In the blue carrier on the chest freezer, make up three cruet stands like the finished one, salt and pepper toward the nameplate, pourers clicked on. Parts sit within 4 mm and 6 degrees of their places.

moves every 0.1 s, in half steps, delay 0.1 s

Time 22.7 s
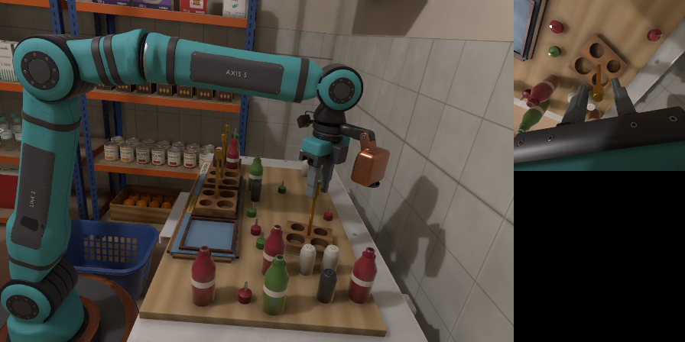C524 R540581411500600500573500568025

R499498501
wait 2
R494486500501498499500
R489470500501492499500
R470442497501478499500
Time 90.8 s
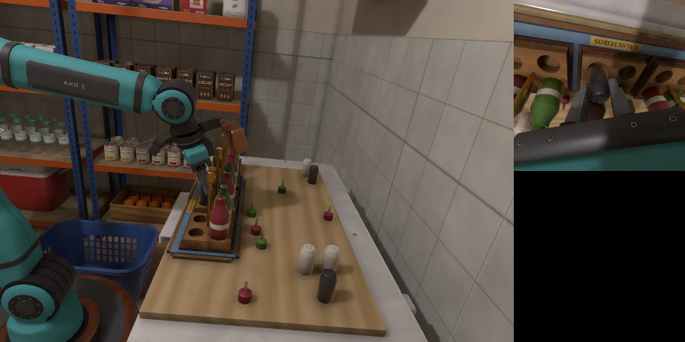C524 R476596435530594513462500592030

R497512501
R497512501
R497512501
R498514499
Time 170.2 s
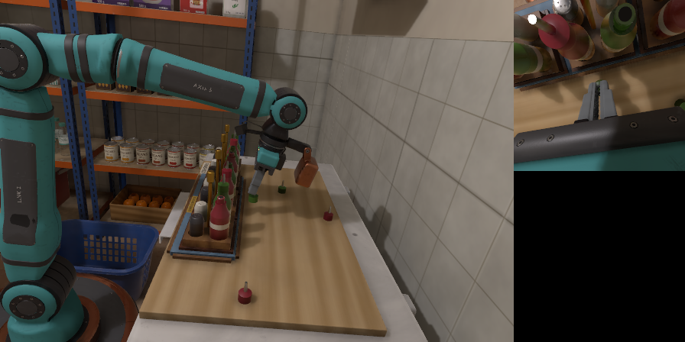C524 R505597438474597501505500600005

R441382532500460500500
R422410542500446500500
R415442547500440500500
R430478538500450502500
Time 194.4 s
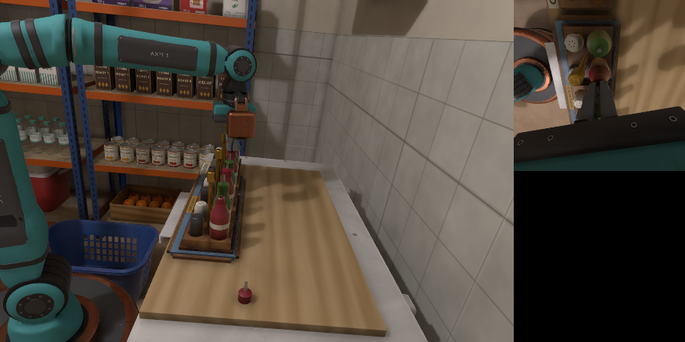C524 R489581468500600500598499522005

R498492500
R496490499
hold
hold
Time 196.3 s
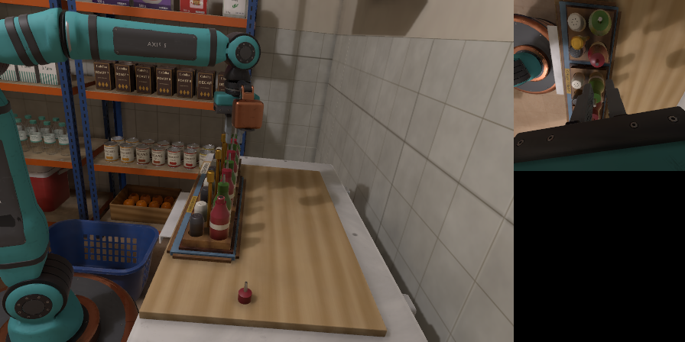C524 R490571458500600500595500532020

R520486342498454499508
R519494339498454499500
R519498339498454499500
R519500338498456499500
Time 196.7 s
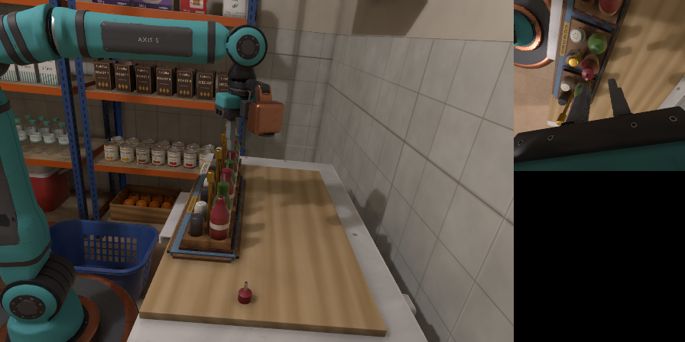C524 R494568433500600500584500554028

R519504340498456499500
R521520339498454499500
R522542341499454499500
R521566342497456500500
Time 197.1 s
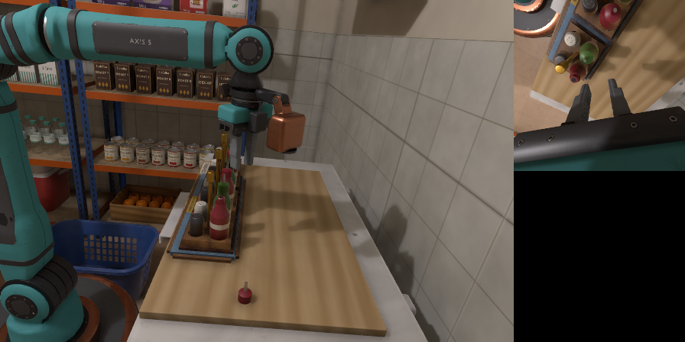C524 R497569407500600501568499574028

R518584347497456500500
R519596350497458500500
R518602357499458498500
R515602376499464498500
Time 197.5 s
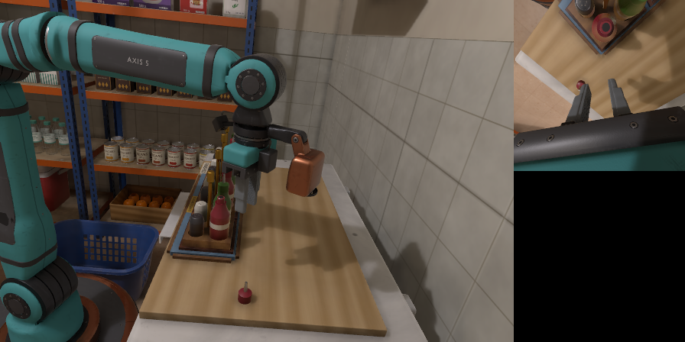C524 R501579385500600500550500587028

R510600403498472501500
R506580439498482501500
R502560470
R501532489
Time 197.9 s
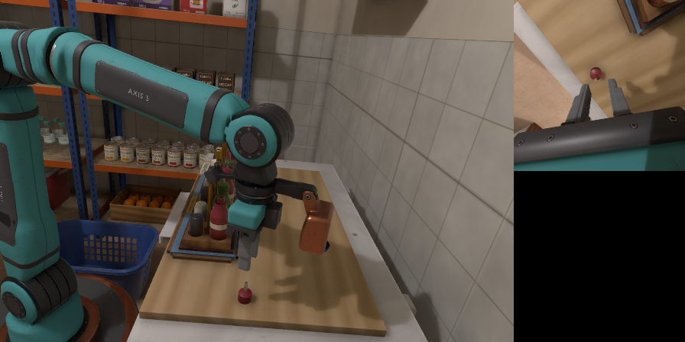C524 R503597365500600501531500595028

hold
hold
hold
hold
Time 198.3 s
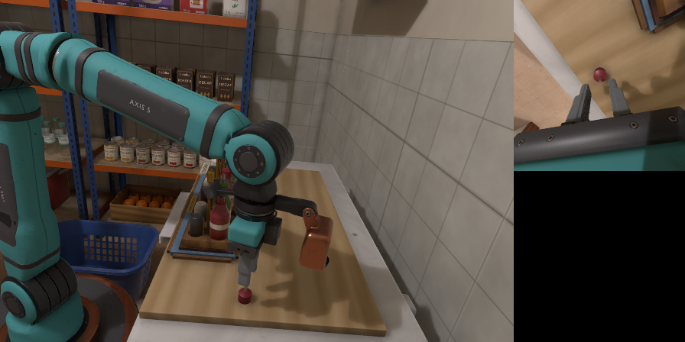C524 R504601363500600500530500595028

hold
hold
R499498503
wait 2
R497508505
R497520505
R497532505
R499538503
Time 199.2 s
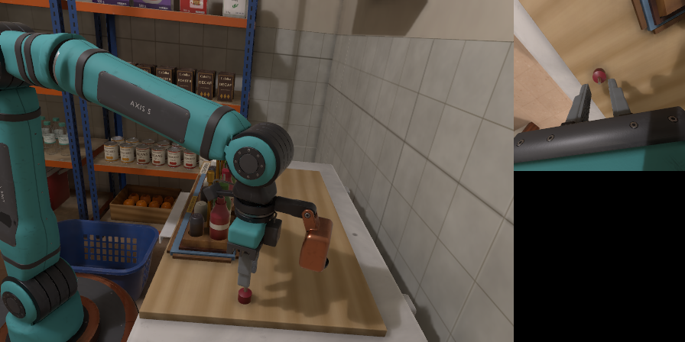C524 R504602364500600500530500595028

R499534503
R499526503
R499514503
hold
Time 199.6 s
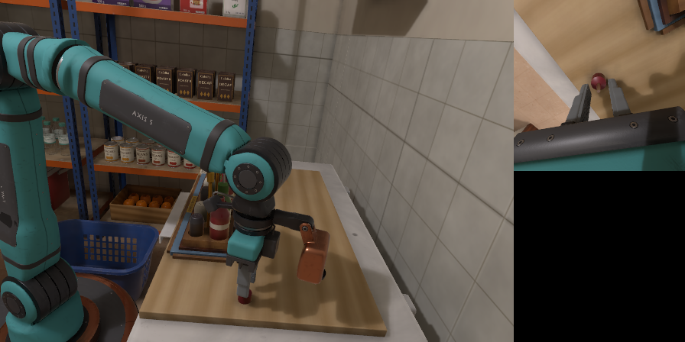C524 R504608364500600500530500595028

hold
R496498501500500500472
hold
hold
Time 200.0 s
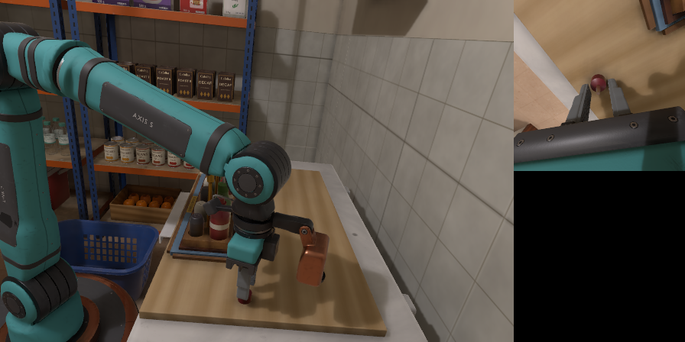C524 R504609364500600500530500595025

hold
hold
hold
R499484503
R496464508
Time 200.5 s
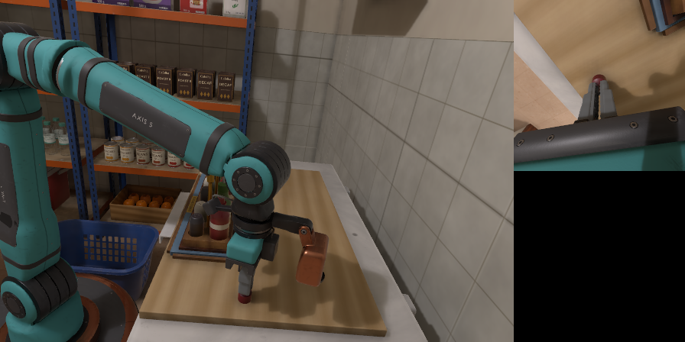C524 R503609364500600500530500595005

R489430524
R479400546
R466378578
R454368600
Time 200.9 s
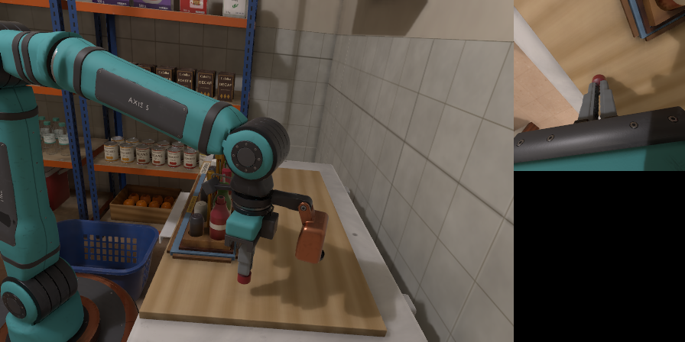C524 R502598368500600500530500595005

R447370617
R444380622
R447410619
R450442610
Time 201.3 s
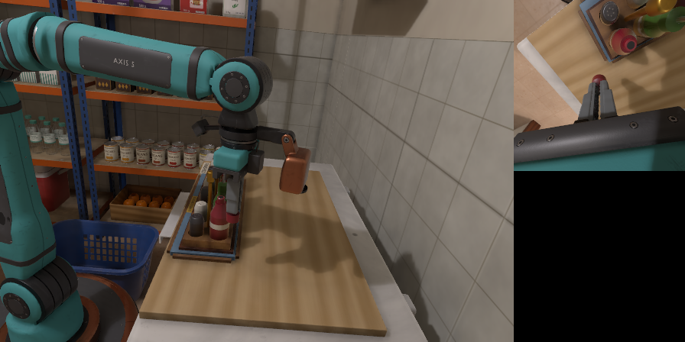C524 R494578386500600499530501595005

R462480585
R472502557
R484512530
hold
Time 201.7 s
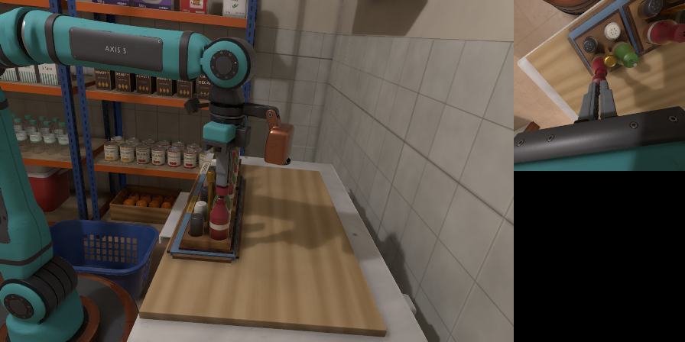C524 R488574400500600500530500595005

R497502505499500498500
hold
hold
hold
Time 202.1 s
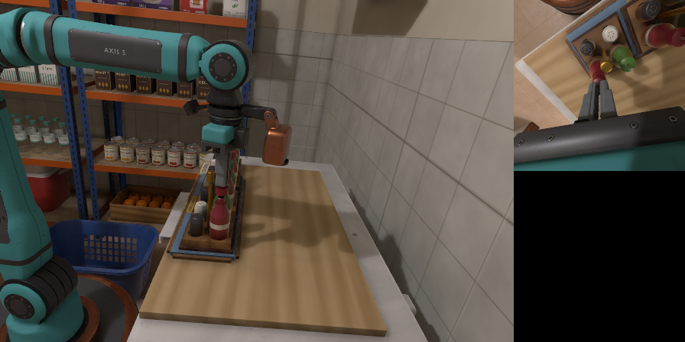C524 R488575401500600500530500595005

R497500499
R497504499
R497508499
R497510499
R497510499
